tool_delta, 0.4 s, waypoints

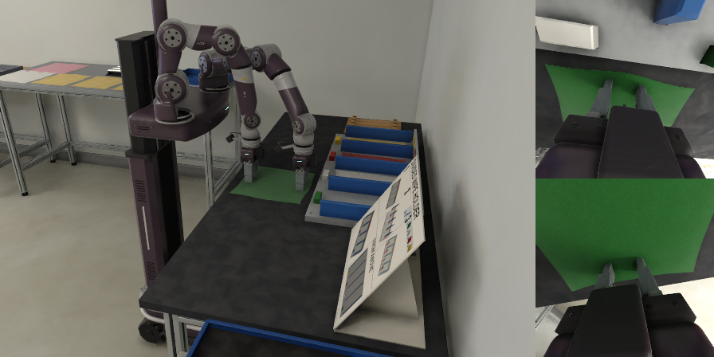R -57 712 1485, -1 100 0, -31 0 -95, 42. L 126 713 1425, 1 100 -1, -31 0 -95, 44. Base. Camera 1567, 0 44 90, 100 0 0

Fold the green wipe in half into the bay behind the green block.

R500500504500500500495 L499500503500500500493
